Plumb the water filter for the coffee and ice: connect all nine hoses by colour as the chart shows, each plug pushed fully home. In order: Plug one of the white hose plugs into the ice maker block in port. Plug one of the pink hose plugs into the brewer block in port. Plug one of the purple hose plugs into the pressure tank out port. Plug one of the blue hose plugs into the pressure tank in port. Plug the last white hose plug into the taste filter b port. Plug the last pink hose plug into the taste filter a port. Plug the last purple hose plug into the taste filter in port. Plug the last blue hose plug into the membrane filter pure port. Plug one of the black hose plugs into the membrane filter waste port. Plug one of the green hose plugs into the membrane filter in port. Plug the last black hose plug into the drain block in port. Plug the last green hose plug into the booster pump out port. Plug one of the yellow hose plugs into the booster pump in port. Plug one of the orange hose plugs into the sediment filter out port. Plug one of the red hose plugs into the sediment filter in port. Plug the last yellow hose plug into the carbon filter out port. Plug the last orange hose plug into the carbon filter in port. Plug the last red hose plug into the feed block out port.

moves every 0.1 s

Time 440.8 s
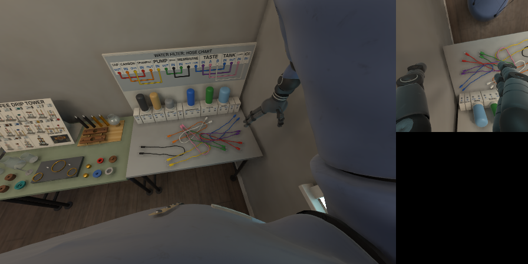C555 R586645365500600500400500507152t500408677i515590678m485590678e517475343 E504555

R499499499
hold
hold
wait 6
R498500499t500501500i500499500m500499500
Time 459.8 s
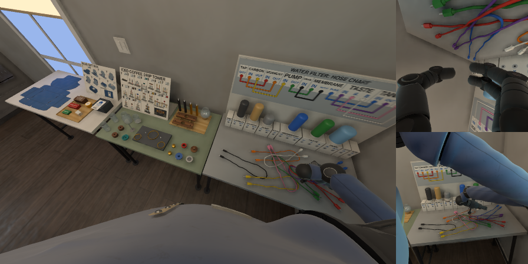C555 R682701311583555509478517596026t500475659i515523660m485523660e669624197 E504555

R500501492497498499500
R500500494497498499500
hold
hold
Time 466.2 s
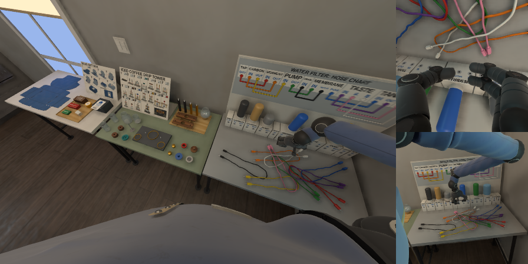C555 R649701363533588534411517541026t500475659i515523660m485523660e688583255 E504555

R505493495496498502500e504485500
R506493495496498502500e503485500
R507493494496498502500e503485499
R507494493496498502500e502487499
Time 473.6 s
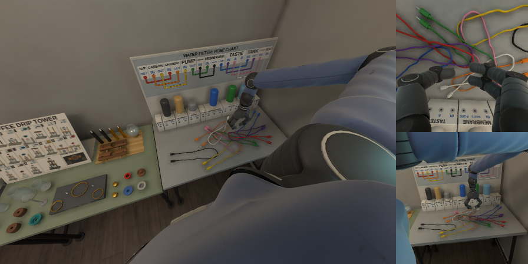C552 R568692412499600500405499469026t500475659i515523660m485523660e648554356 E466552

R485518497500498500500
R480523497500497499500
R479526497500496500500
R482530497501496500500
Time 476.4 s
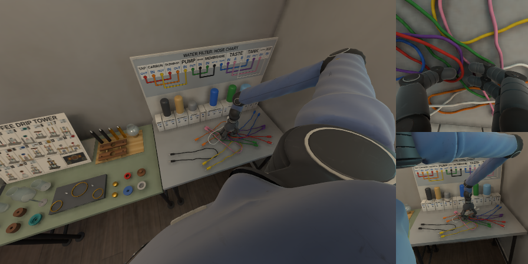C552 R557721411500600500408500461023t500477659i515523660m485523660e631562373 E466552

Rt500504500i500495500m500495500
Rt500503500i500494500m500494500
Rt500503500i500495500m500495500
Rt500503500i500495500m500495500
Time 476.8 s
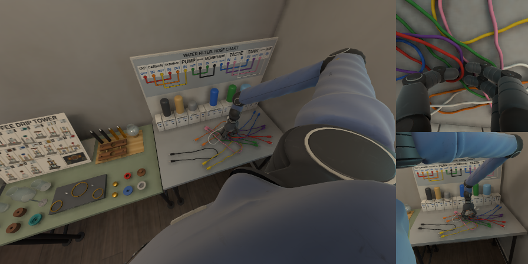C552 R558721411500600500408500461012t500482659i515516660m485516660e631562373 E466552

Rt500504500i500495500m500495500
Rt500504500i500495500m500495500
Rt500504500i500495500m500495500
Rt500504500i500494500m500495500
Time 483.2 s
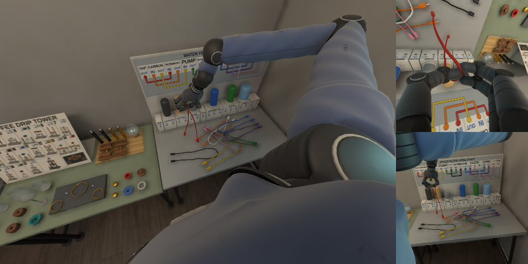C552 R478633397460588526414473458000t500489658i515506660m485506660e619541382 E466552

hold
hold
hold
hold
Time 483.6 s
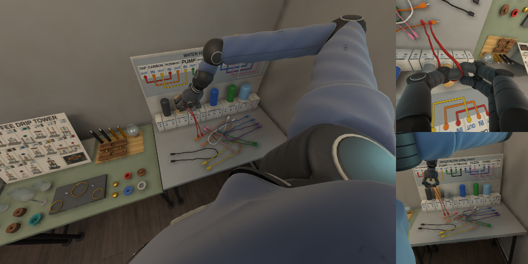C552 R478633397460588526414473458000t500489658i515506660m485506660e619541382 E466552

hold
hold
hold
hold
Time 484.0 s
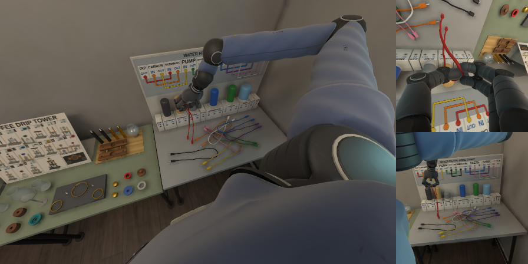C552 R478633397460588526414473458000t500489658i515506660m485506660e619541382 E466552

hold
hold
hold
hold
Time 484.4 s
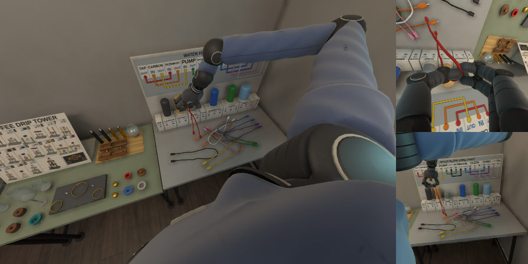C552 R478633397460588526414473458000t500489658i515506660m485506660e619541382 E466552

hold
hold
hold
hold
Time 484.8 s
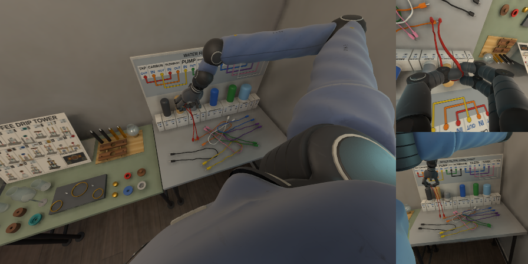C552 R478633397460588526414473458000t500489658i515506660m485506660e619541382 E466552

hold
hold
hold
hold
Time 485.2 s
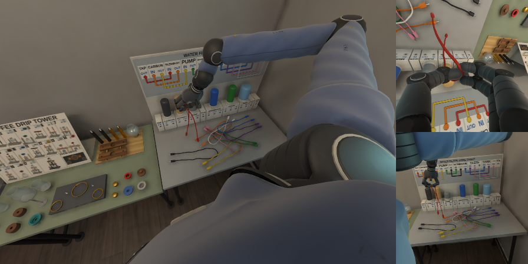C552 R478633397460588526414473458000t500489658i515506660m485506660e619541382 E466552

hold
hold
hold
hold
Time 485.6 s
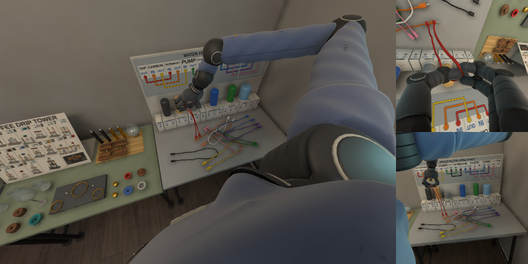C552 R478633397460588526414473458000t500489658i515506660m485506660e619541382 E466552

hold
hold
hold
hold
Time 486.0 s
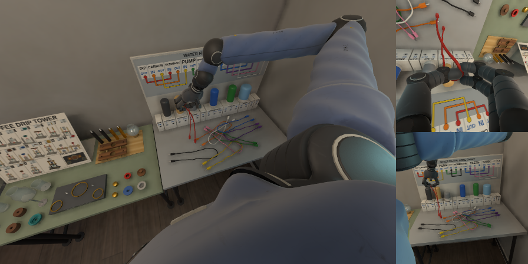C552 R478633397460588526414473458000t500489658i515506660m485506660e619541382 E466552

hold
hold
hold
hold
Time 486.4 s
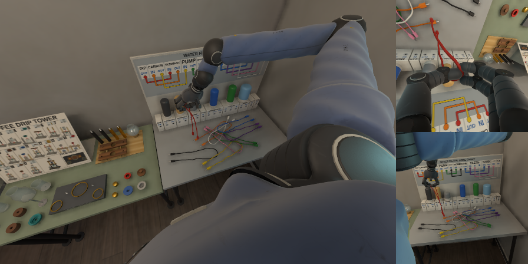C552 R478633397460588526414473458000t500489658i515506660m485506660e619541382 E466552

hold
hold
hold
hold
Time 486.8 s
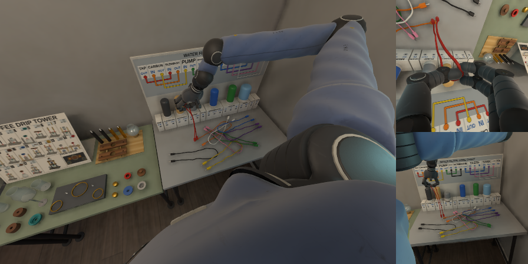C552 R478633397460588526414473458000t500489658i515506660m485506660e619541382 E466552

hold
hold
hold
hold
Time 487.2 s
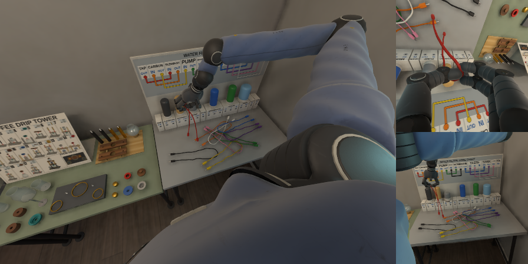C552 R478633397460588526414473458000t500489658i515506660m485506660e619541382 E466552

hold
hold
hold
hold
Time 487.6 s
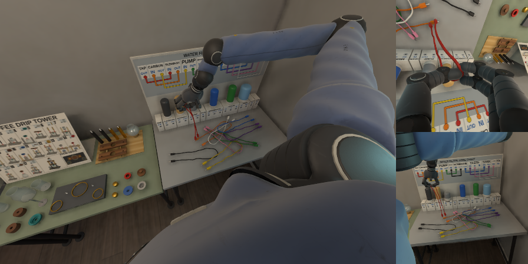C552 R478633397460588526414473458000t500489658i515506660m485506660e619541382 E466552

hold
hold
hold
hold
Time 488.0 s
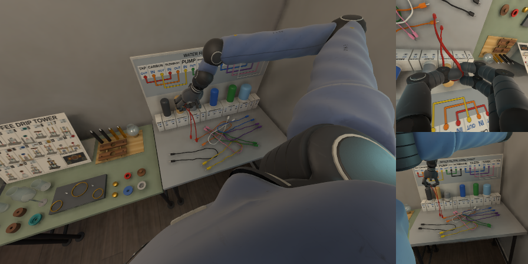C552 R478633397460588526414473458000t500489658i515506660m485506660e619541382 E466552

hold
R485504494
R470510490
R459514489499500498500
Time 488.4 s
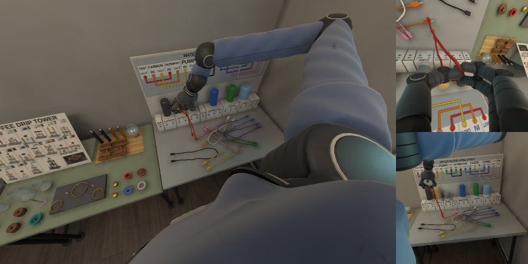C552 R469636395460588526413473458000t500489658i515506660m485506660e610541387 E466552

R454516487498500496500e442497528
R451514485499500496500e438495526
R451510484499500497500e437498522
R451506482e441498517
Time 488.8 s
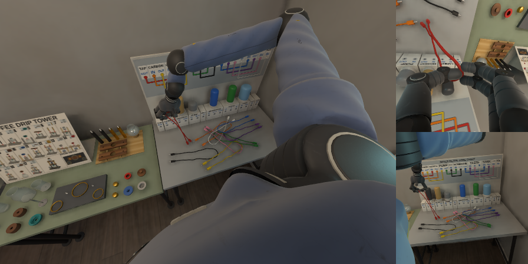C552 R451643389465591523412477458000t500489658i515506660m485506660e582540399 E466552

R450502482
R450499483500500500500
R456496487
R489495501501500501500e495498500
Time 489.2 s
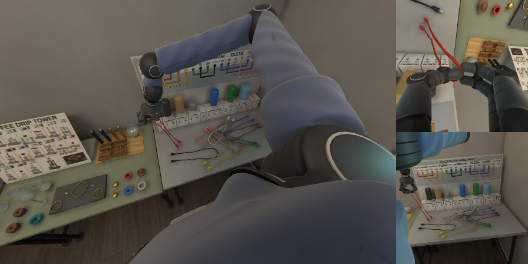C552 R429643383465591523412477458000t500489658i515506660m485506660e556538404 E466552

R526494517e541502495
R543502525499500500500e555510493
R543516526497500497500e544512493
R536528524496500493500e527514495
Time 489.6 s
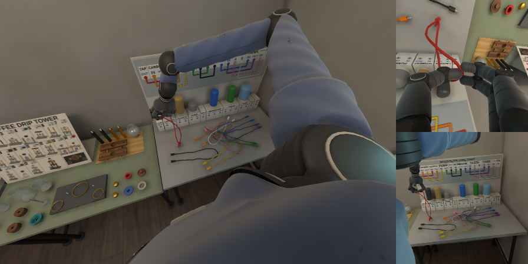C552 R445648394468592521411478459000t500489658i515506660m485506660e572540401 E466552

R530532522495500492500e519511496
R528533521495500491500
R531532522495500491500
R533533522494500491500
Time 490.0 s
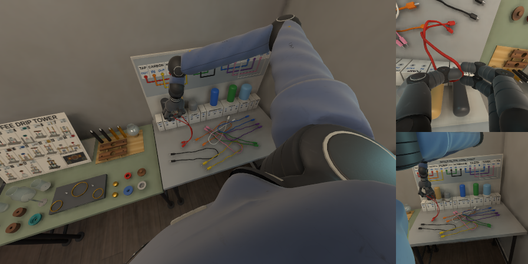C552 R460663404480597513409487460000t500489658i515506660m485506660e579544400 E466552

R534533522495500491500
R532533522495500491500e499511501
R530535521495500491500e494509502
R528536520495500491500e489510503
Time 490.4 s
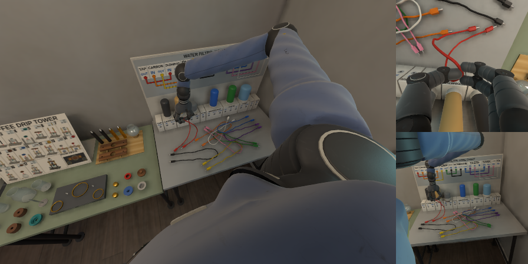C552 R474680414494600504408496461000t500489658i515506660m485506660e579550400 E466552

R528537518495501491500
R528537518
R529539517500500498500
R530539517
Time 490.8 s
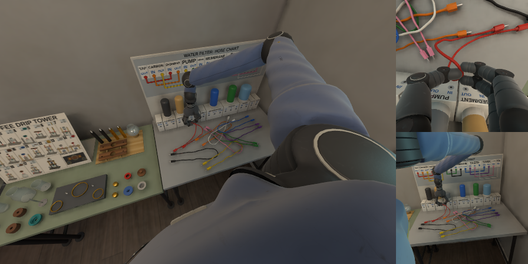C552 R487698423500600499408500461000t500489658i515506660m485506660e579557400 E466552

R528538517e507518497
R526539516e506517497
R524539514e504519497
R519533510e503519497
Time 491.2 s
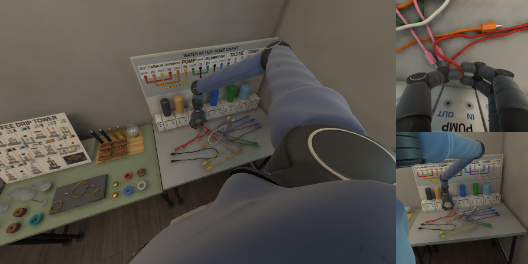C552 R498716430501600499408500461000t500489658i515506660m485506660e581565399 E466552

R512523506e501513498
R506511502
hold
R500498498
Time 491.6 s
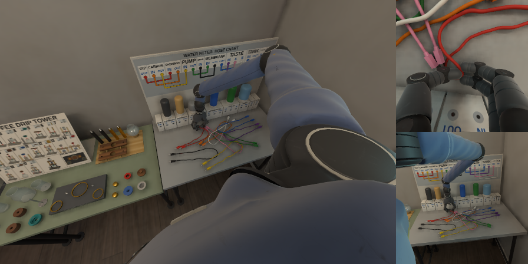C552 R500721431500600500408500461000t500489658i515506660m485506660e581568398 E466552

hold
hold
Rt500513492i500490494m500490494
Rt500503498i500500499m500500499
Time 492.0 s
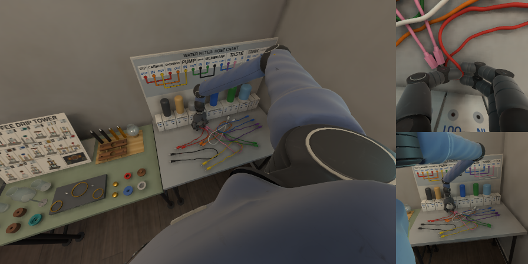C552 R500721431500600500408500461000t500489658i515506660m485506660e581568398 E466552

Rt500485504i500519504m500519504
Rt500475505i500526505m500526505
Rt500472505i500526504m500526504
Rt500483502i500519502m500520502
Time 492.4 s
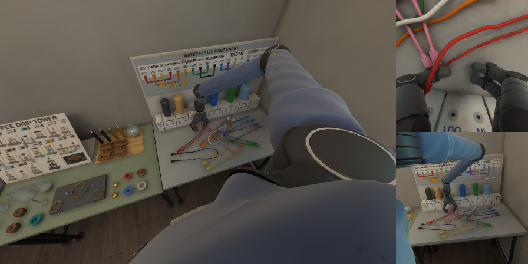C552 R500721431500600500408500461044t500464663i515531665m485531664e581568398 E466552

Rm500510501
Ri500505500
hold
Rt500501499
Rt500501500
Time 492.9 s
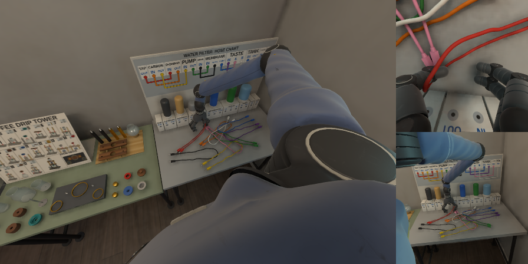C552 R500721431500600500408500461055t500461663i515538665m485538665e581568398 E466552

hold
hold
Rt500499500
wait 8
R500496499
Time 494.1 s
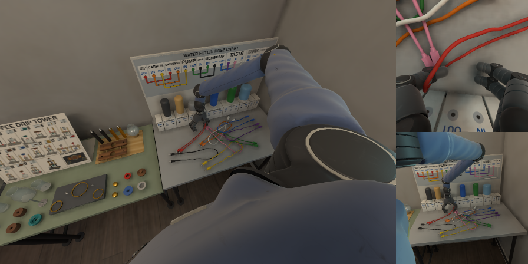C552 R500721431500600500408500461055t500461663i515538665m485538665e581568398 E466552

R500488499
R499479499
R499475499
R499476498
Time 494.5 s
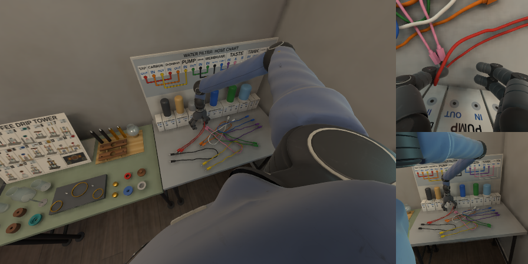C552 R500713432500600500408500461055t500461663i515538665m485538665e584564398 E466552

R500477498
R500479499
R500487499e499494501
hold
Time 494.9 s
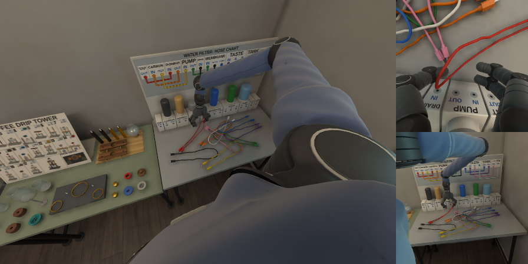C552 R500705432500600500408500461055t500461663i515538665m485538665e586560398 E466552

hold
hold
hold
R497501497502500494500t500498504i500504507m500505507
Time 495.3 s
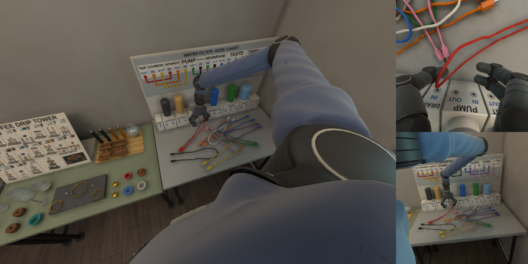C552 R500705432500600500408500461055t500461663i515538665m485538665e586560398 E466552

R495503495505500488500t500496507
R493503495506500486500
R494503496506500486500i500501502
R495504496506500485500
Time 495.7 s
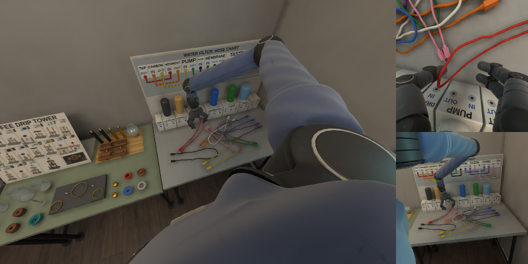C552 R499707430518598508410520462064t500456670i515542672m485543672e570561402 E466552

R495504495507500485500
R495504495507500485500
R495504495506500485500e442507503
R494504495506500485500t500499500e435504501
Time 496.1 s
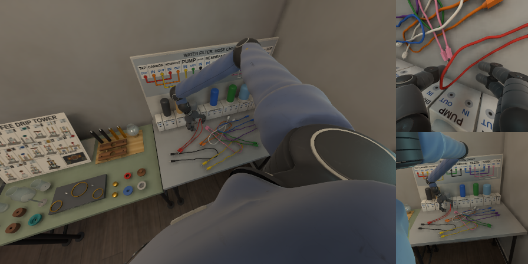C552 R497710429539591516416542465064t500457670i515543672m485543672e548563404 E466552

R495502496506500486500e439504498
R500494497504500491500e466499498
R507486499e494494500
R512484499e509492501
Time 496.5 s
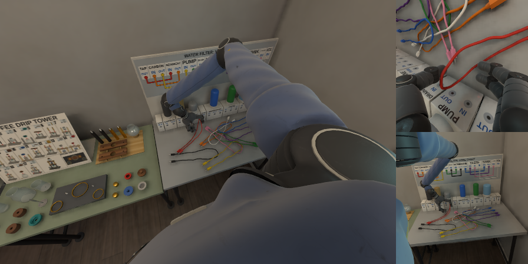C552 R499709429550584521423554467065t500456671i515543672m485543672e535562404 E466552

R511484499e510491502
R505489499
hold
hold
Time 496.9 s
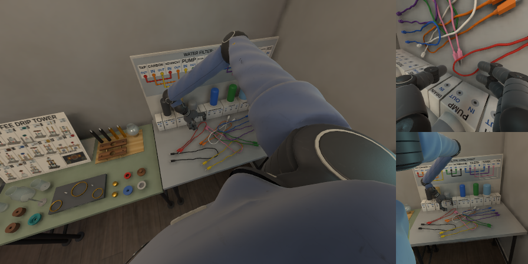C552 R501703429550584521423554467065t500456671i515543672m485543672e537557404 E466552

hold
R501498499
hold
R501498499
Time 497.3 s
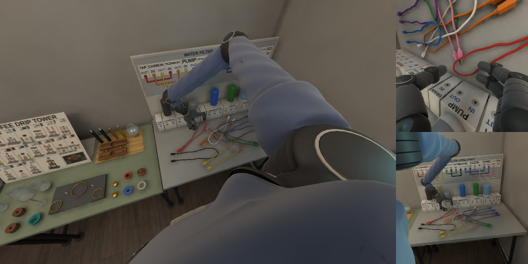C552 R501703429550584521423555467065t500456671i515543672m485543672e537558404 E466552

R501498499
hold
hold
R510489499500504501500t500503497i500496495m500496495
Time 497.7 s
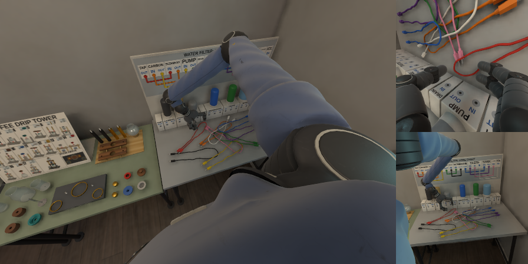C552 R501703429550584521423555467065t500456671i515543672m485543672e538558404 E466552

R522481500499509503500t500504499i500498500m500498500
R539485502498514505500t500509497i500494499m500494499
R553493503498518507500t500502498i500499500m500499500
R559497503499520508500t500504500i500495498m500495498e566497493
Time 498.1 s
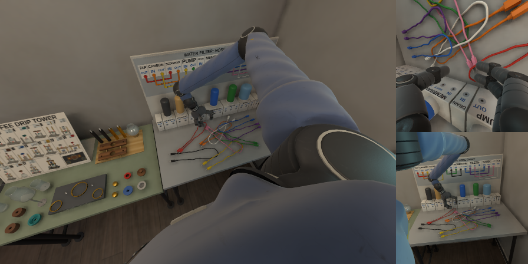C552 R518698430547588510414548483053t500463668i515538670m485538670e560554404 E466552

R559498503499520507500t500508499i500493497m500492497
R558498503500521507500t500496500i500502498m500502498
R560498502500522508500t500497499i500502500m500502500
R560497502501521508500t500493499i500505500m500506500e566500477
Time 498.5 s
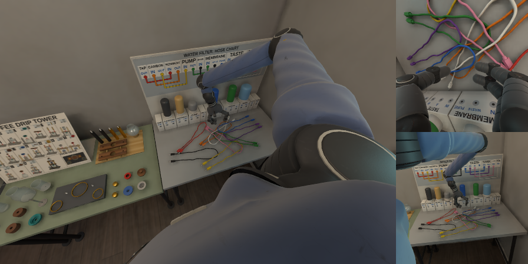C552 R543699432537593495408538512052t500462667i515537668m485537668e589554397 E466552

R561498502502521507500e560498475
R560498503503521507500i500502499m500502499
R559498502503520507500
R559498502503521507500
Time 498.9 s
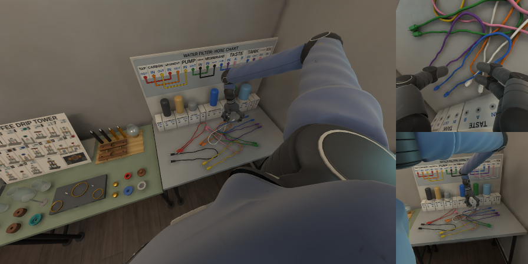C552 R570699433524596489413527542057t500459666i515539667m485539667e616554384 E466552

R559498501504521507500
R560498501505520506500
R560498501506521506500
R559499501506522506500
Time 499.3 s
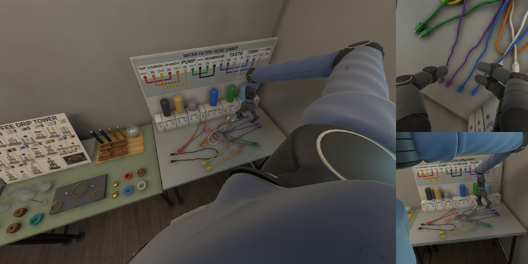C552 R596699435511599489430515570057t500459666i515539667m485539667e638555367 E466552

R556504501507521505500
R541521500507521504500
R522536500507520504500
R508535500506515502500
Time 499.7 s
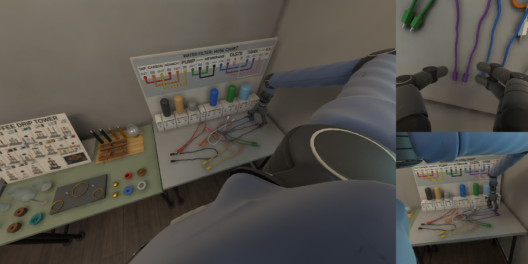C552 R614709436501600497456504590057t500459666i515539667m485539667e647557357 E466552

R501524499504508501500
R498512498
R499502497
R499499497501500500500
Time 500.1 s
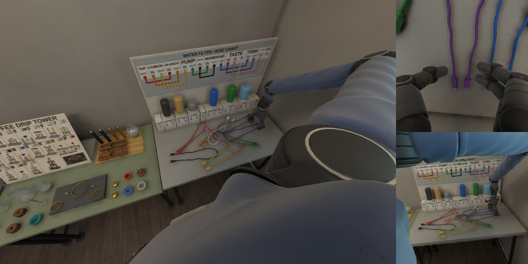C552 R614716436500600499462501593057t500459666i515539667m485539667e647558357 E466552

hold
hold
R500501499
R500503499
